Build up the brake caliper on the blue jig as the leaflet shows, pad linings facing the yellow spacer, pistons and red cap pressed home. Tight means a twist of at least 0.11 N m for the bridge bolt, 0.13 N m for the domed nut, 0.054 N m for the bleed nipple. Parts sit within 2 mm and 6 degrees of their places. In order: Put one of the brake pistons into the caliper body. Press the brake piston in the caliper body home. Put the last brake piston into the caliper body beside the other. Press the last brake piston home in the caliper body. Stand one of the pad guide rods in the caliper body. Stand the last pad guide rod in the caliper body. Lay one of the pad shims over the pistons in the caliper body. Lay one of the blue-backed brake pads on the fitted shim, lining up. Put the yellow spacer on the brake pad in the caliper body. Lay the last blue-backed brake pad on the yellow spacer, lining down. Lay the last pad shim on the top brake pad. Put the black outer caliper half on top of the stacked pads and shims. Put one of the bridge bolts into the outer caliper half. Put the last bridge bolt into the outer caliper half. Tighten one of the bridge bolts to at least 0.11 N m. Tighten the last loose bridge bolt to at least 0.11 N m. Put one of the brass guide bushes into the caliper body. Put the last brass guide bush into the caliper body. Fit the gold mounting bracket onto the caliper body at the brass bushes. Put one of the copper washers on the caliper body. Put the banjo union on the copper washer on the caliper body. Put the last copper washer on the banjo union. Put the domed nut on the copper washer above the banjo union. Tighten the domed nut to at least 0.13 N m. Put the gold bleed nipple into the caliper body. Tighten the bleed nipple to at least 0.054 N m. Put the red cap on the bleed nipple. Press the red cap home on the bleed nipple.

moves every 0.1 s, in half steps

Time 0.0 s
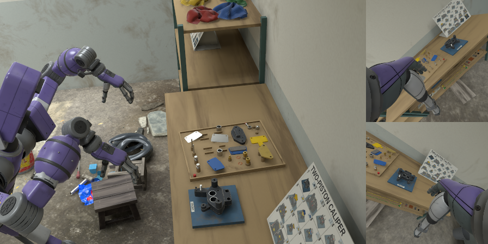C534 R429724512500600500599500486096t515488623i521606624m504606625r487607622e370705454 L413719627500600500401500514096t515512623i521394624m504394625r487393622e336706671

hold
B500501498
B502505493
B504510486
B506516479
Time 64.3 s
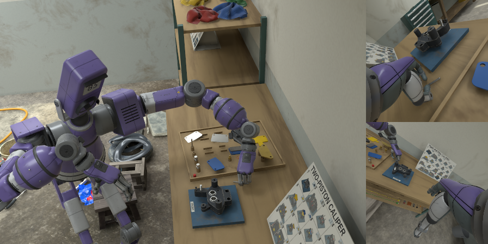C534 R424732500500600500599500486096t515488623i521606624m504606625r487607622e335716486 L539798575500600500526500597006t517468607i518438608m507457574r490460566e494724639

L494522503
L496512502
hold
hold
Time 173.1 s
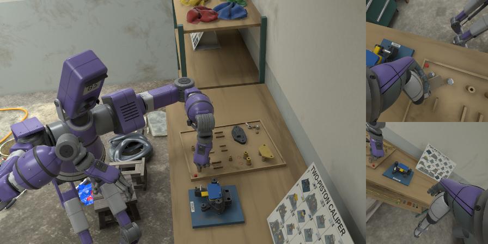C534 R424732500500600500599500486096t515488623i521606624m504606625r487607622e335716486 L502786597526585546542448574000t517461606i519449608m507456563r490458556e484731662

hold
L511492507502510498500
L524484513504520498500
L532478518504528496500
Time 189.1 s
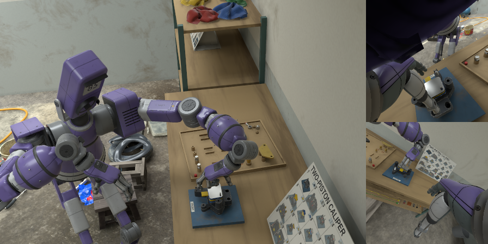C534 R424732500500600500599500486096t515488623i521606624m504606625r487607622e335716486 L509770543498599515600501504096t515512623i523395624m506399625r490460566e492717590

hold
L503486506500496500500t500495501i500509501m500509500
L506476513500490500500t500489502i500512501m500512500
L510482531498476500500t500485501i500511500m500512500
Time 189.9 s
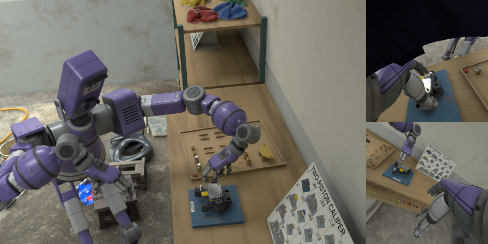C534 R424732500500600500599500486096t515488623i521606624m504606625r487607622e335716486 L513768556494599512592501539077t515498625i524407626m507406625r490460566e496715613

L525512578498438498500t500499500i500503500m500504500r500500501
L525510576498438498500t500498500i500499500m500501500r500500499
L525512578498436498500t500493500i500502500m500503500r500500498
L525512578498438498500t500499500m500501500r500500499
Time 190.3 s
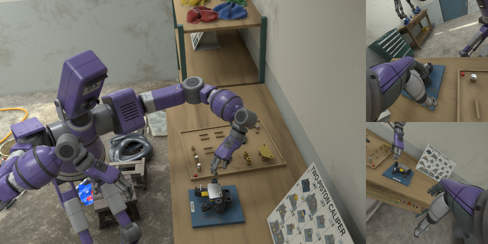C534 R424732500501600500599500486096t515488623i521606624m504606625r487607622e335716486 L518770572491599507565500576072t515496625i524408626m506410625r490460566e494719639

L523510578498438498500t500498500m500503500
L523510576500438498500t500503500m500499500r500500501
L523512576500438498500
L525512576500438496500e448554576
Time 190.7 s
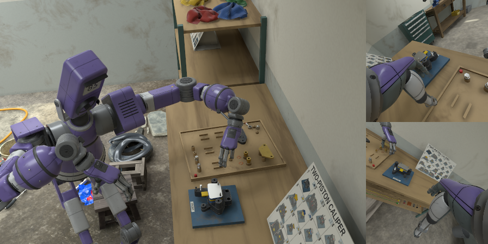C534 R424732500501600500599500486096t515488623i521606624m504606625r487607622e335716486 L523772588491600502526500597071t515496625i524409626m506410626r490460566e485730660

L525510576500438496500
L523510580502436498500
L523512578502436498500
L525512576502436498500
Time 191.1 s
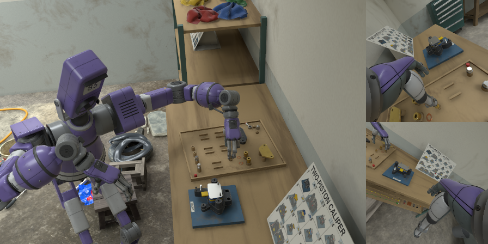C534 R424732500500600500599500486096t515488623i521606624m504606625r487607622e335716486 L528775604493600498480500598072t515496625i524409626m506410625r490460566e473740673

L523512574502438496500e445524543
L523512578502438496500e444516541
L523510576502438498500
L525510574502438498500
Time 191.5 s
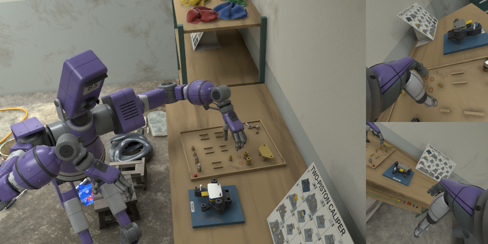C534 R424732500500600500599500486096t515488623i521606624m504606625r487607622e335716486 L533777619496600497440500580072t515496625i524409626m506410625r490460566e462745680

L523512576504438498500
L523512576504438498500
L523510574502438500500
L525510574502438500500
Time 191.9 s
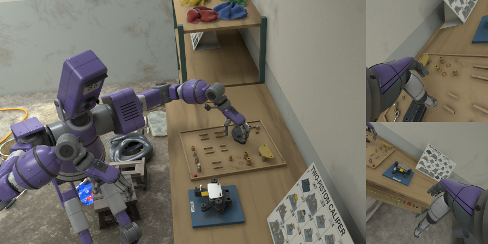C534 R424732500500600500599500486096t515488623i521606624m504606625r487607622e335716486 L538779635499600497411500546072t515496625i524409626m506410625r490460566e455746684

L525512576504436500500
L523512574504438500500
L522512568504442500500
L519510556504452500500
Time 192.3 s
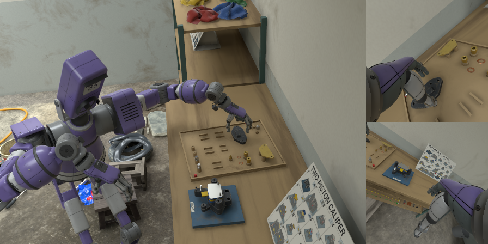C534 R424732500500600500599500486096t515488623i521606624m504606625r487607622e335716486 L543782650500600499400500503072t515496625i524409626m506410625r490460566e453747685

L513506539504466500500e504494500
L507504521502482500500e502490502
L503502510500492500500e500492502
L502500504500496500500e500500500
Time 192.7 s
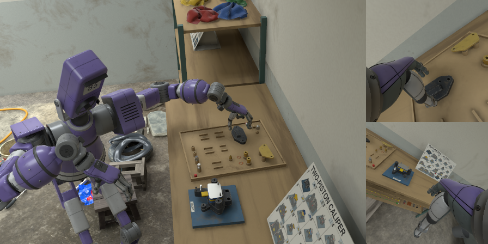C534 R424732500500600500599500486096t515488623i521606624m504606625r487607622e335716486 L545783656500600500401500486072t515496625i524409626m506410625r490460566e453746685

hold
hold
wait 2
L498514498
L496530496
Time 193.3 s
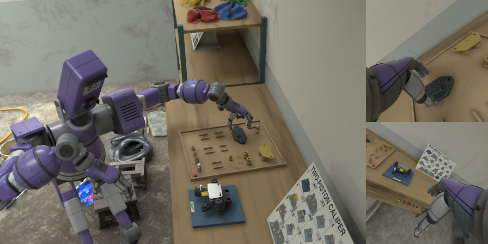C534 R424732500500600500599500486096t515488623i521606624m504606625r487607622e335716486 L545783656500600500401500486072t515496625i524409626m506410625r490460566e453746685

L496538498
L498534500500500498500
L500532500
L500528500
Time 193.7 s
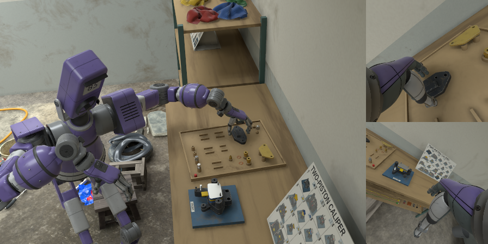C534 R424732500500600500599500486096t515488623i521606624m504606625r487607622e335716486 L545791656500600500401500486072t515496625i524409626m506410625r490460566e452748685

L500516500
hold
L500500500
hold
Lm500503500
Lt500498500i500503500m500505500
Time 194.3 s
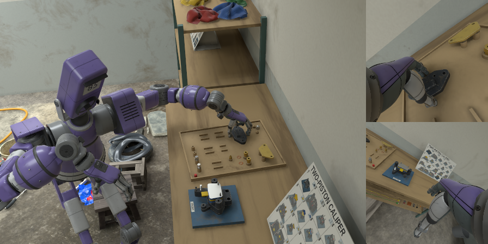C534 R424732500500600500599500486096t515488623i521606624m504606625r487607622e335716486 L545793656501600500401501486072t515496625i524409626m506410625r490460566e452749685

hold
Lm500505500
Lt500498500i500503500m500505500
Lt500498500m500505500
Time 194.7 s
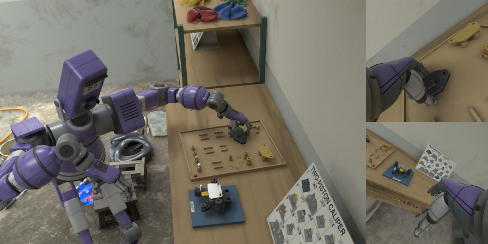C534 R424732500500600500599500486096t515488623i521606624m504606625r487607622e335716486 L545793656501600500401501486065t515494625i523413626m506416626r490460566e452749685

Li500503500m500505500
Lt500497500i500503500m500500499
Li500503500m500499500
Li500503500
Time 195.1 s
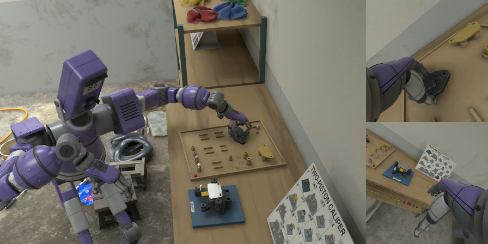C534 R424732500500600500599500486096t515488623i521606624m504606625r487607622e335716486 L545793656501600500401500486060t515492625i523416626m506418625r490460566e452749685

Lt500502499i500504499
Li500504500
Li500500499
Lt500490500i500504500m500505499r500500499
Lt501479499i499508499m500510498r500500497
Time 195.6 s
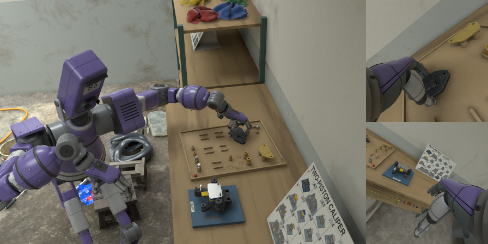C534 R424732500500600500599500486096t515488623i521606624m504606625r487607622e335716486 L545793656501600500401501485059t515493624i524419625m506418625r490460566e452749685

Lt502472497i499513499m500513497
L500498500r500500497
L500490500t502473496i499515498m499514497r500500497
L500480500
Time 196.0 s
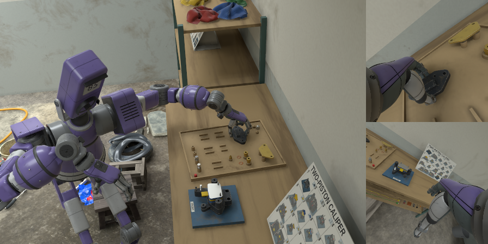C534 R424732500500600500599500486096t515488623i521606624m504606625r487607622e335716486 L544792656500600500401500485055t515489625i524420625m507420625r490460562e452749685

L500472500r500500497
L500470500r500500497
L500476500
L500484498r500499497
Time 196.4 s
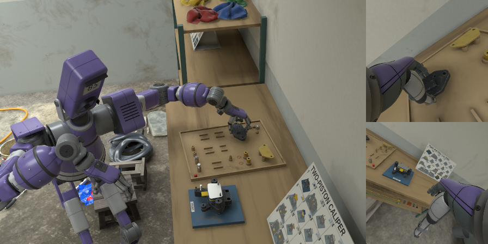C534 R424732500500600500599500486096t515488623i521606624m504606625r487607622e335716486 L545787656501600500401501485054t515490625i523420625m506420625r490460559e452748685

L500492500
L500496500
Lt501473495r500499499
hold
hold
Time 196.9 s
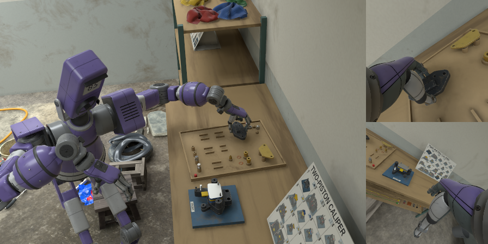C534 R424732500500600500599500486096t515488623i521606624m504606625r487607622e335716486 L545786656501600500401500485054t515490624i523420625m506420625r490458556e452748685

L493492479
L487488455
L479480426500502500500e517490494
L471476407500502502500e527482491
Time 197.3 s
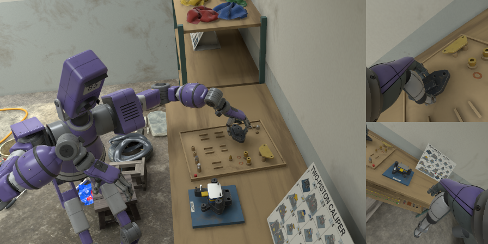C534 R424732500500600500599500486096t515488623i521606624m504606625r487607622e335716486 L541784645501600500401501486054t515489624i523420625m506420625r490458556e454747685

L467474393
L467474393500502502500
L467472393
L467474391500504500500
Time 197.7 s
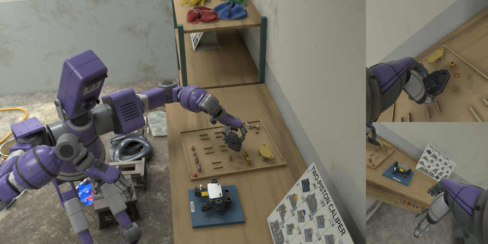C534 R424732500500600500599500486096t515488623i521606624m504606625r487607622e335716486 L535779623500600500401500487054t515489624i523420625m506420625r490458556e463743680

L467474391
L467474391500502502500
L467472393500502502500
L467472391
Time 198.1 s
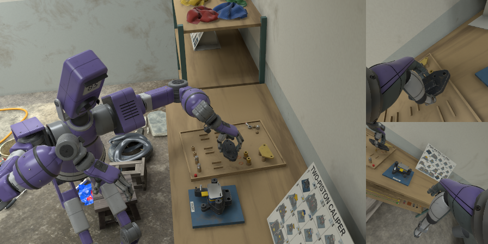C534 R424732500500600500599500486096t515488623i521606624m504606625r487607622e335716486 L528773601500600501401500489054t515489624i523420625m506420625r490458556e476737670

L467474393500502502500
L467472391500504500500
L467474393
L467474393500502502500
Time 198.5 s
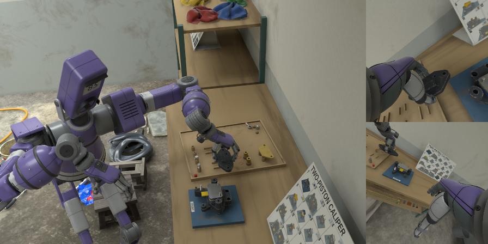C534 R424732500500600500599500486096t515488623i521606624m504606625r487607622e335716486 L521768578500600501400500491054t515489624i523420625m506420625r490458556e488726654

L468474395500502502500e539448401
L467472393
L467474391500504500500
L470474395
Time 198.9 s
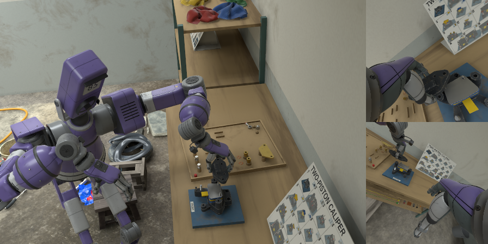C534 R424732500500600500599500486096t515488623i521606624m504606625r487607622e335716486 L515763556499600502400499493054t515489624i523420625m506420625r490458556e495715632

L472486413
L478496428498502500500
L487516455
L493528477
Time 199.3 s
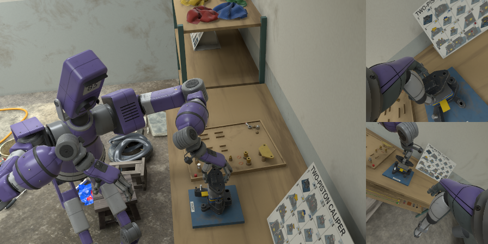C534 R424732500500600500599500486096t515488623i521606624m504606625r487607622e335716486 L511764543499600501400499493054t515489624i523420625m506420625r490458556e496710617

L497526492
L498512498
L500504500
hold
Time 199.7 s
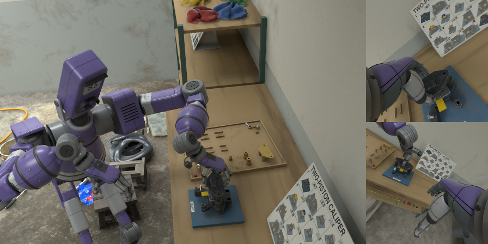C534 R424732500500600500599500486096t515488623i521606624m504606625r487607622e335716486 L510768543499600501400499493054t515489624i523420625m506420625r490458556e496711615

hold
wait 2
L498498498
L498500498502500500500
hold
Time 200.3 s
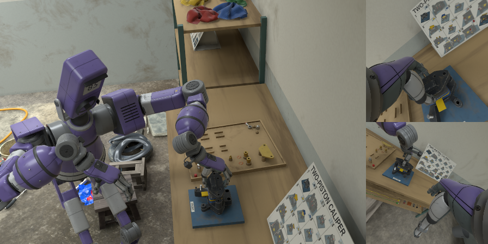C534 R424732500500600500599500486096t515488623i521606624m504606625r487607622e335716486 L510768542499600501400499494054t515489624i523420625m506420625r490458556e496711615

L498502500502498500500
hold
L498500498
L500502498
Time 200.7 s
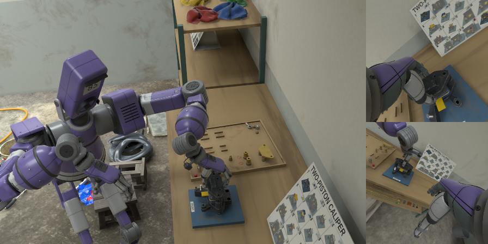C534 R424732500500600500599500486096t515488623i521606624m504606625r487607622e335716486 L510768542499600502400499493054t515489624i523420625m506420625r490458556e496711614

L500504500
L500506500
L498506500
hold
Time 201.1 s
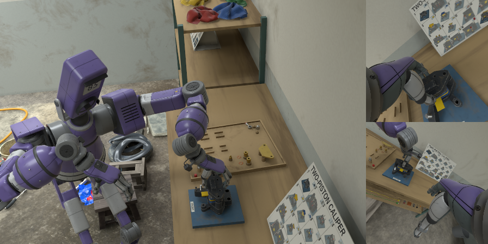C534 R424732500500600500599500486096t515488623i521606624m504606625r487607622e335716486 L510770542499600502400499493054t515489624i523420625m506420625r490458556e496711614

hold
hold
L500508500e502510500
L500514500
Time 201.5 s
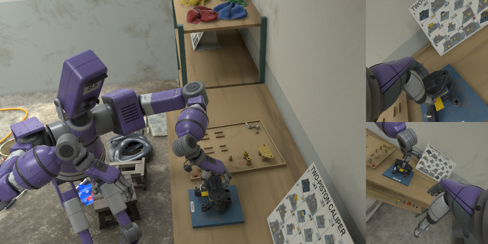C534 R424732500500600500599500486096t515488623i521606624m504606625r487607622e335716486 L510771542499600502400499493054t515489624i523420625m506420625r490458556e496712614

L500512502
L500502500
hold
hold
L500500500t501486499i499507499m500507499
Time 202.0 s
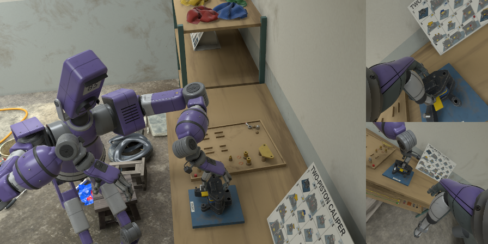C534 R424732500500600500599500486096t515488623i521606624m504606625r487607622e335716486 L510772542499600502400499493054t515489624i523420625m506420625r490458556e496713614

Lt499500500i500501500m500501500
Lt500501500i500499500m500499500
L500496500t500501500i500498500m500498500
L500490500t500501500i500497500m500498500
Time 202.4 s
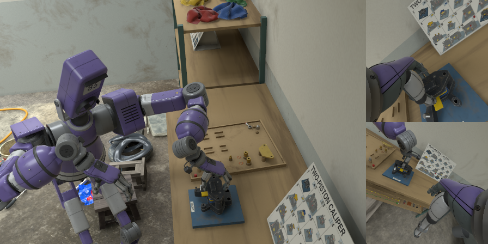C534 R424732500500600500599500486096t515488623i521606624m504606625r487607622e335716486 L510772542499600502400499493059t514492624i523419625m506419626r490458556e496713614

L500480500t500502500i500497500m500497500
L500468500t500505500i500494500m500494500r500501504
L500462500t501503500m500494500r500501505
L500472500r500501505
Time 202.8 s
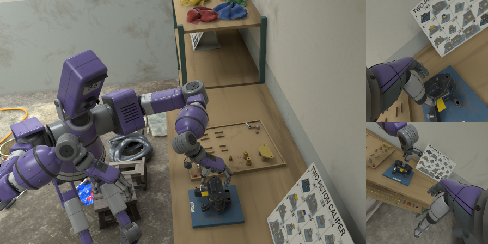C534 R424732500500600500599500486096t515488623i521606624m504606625r487607622e335716486 L510766542499600502400499493068t515496624i523413625m506413626r490459559e496711614

Lt500499500r500501506
Lt500499500r500501505
hold
L500498502t500497500i500503500m500503500r500500502
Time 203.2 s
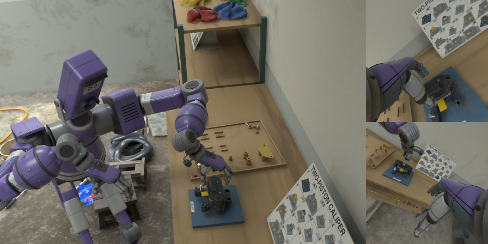C534 R424732500500600500599500486096t515488623i521606624m504606625r487607622e335716486 L510765542499600502400499493068t515495624i523412625m506412625r490460565e496710614

L499488506500506500500t500492500i500508500m500508500
L495478513500512500500t500488500i500512500m500512500
L491484527500526498500t500489500i500512500m500512500
L489498542500540498500t500489500i500512500m500512500
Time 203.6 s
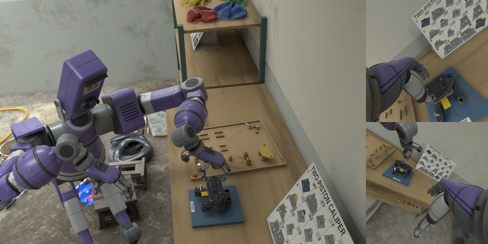C534 R424732500500600500599500486096t515488623i521606624m504606625r487607622e335716486 L509762545500600502400500502047t515485624i523423625m506423626r490460566e495710620

L487510558500552498500t500490500i500510500m500511500
L484512566500562498500t500491500i500505500m500506500
L480514571498566498500t500499499m500502499
L480514571498566500500t501491498i500507499m500506498r500500498
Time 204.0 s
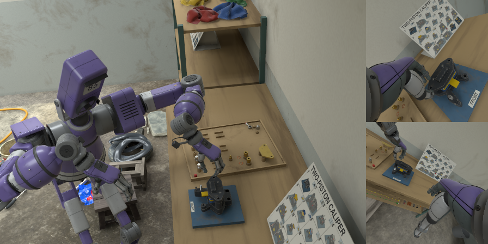C534 R424732500501600500599500486096t515488623i521606624m504606625r487607622e335716486 L506764558503600501410502543028t515475624i523432625m506432625r490460566e492719644

L480514573498568500500t500501500i500501500m500501500r499500500
L482514573498568498500t500491499i500504499m500504499r500500499
L482514571498568498500t499502501i500498500m500498501r500500501e427570597
L482514571498568500500e427556579
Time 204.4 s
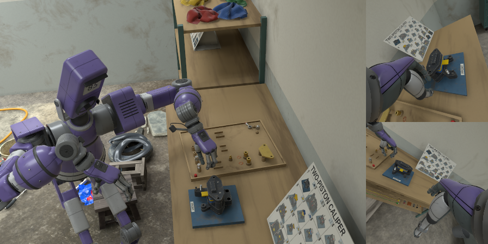C534 R424732500501600500599500486096t515488623i521606624m504606625r487607622e335716486 L502767573503600498440504580020t515470624i523435625m506435624r490460565e479735667

L484514572498568500500t500503501
L484514572498568500500
L482512573498568500500
L482514569498566500500
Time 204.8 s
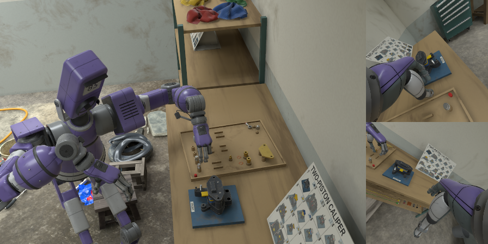C534 R424732500501600500599500486096t515488623i521606624m504606625r487607622e335716486 L498769587502600495484506598024t515473624i523434625m506434625r490460566e466744678

L485520562498560502500
L490526550500548502500
L492536533502532502500
L496540519502518500500
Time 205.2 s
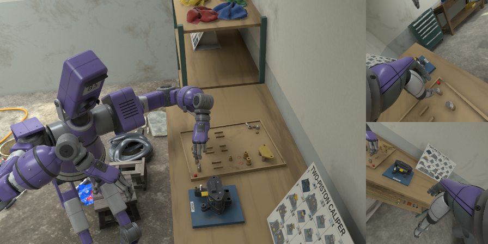C534 R424732500500600500599500486096t515488623i521606624m504606625r487607622e335716486 L495774597499600493517507598024t515473625i523434625m506434625r490460566e461749680

L497532508502508500500
L500516502
L500506500
hold
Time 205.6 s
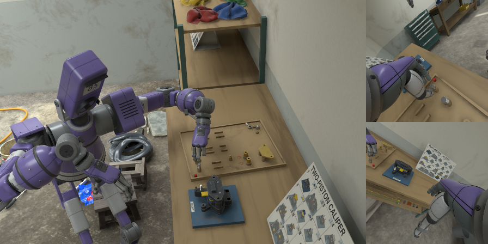C534 R424732500500600500599500486096t515488623i521606624m504606625r487607622e335716486 L495779598499600494521507598024t515473625i523434625m506434625r490460566e460750680

L500502500
hold
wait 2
L499508492
L498516486498498500500
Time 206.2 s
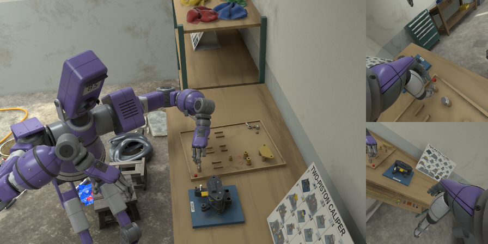C534 R424732500500600500599500486096t515488623i521606624m504606625r487607622e335716486 L495780597499600494521506598024t515473625i523434625m506434625r490460566e460750680

L499522488e500498500
L500526496e496498502
L500526500e496498502
L500524500
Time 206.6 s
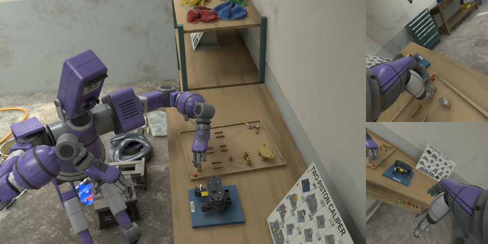C534 R424732500500600500599500486096t515488623i521606624m504606625r487607622e335716486 L495785596499600493520507598024t515473625i523434625m506434625r490460566e460749681

L500516500
hold
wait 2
Lt500494500i500503500m500505500
hold
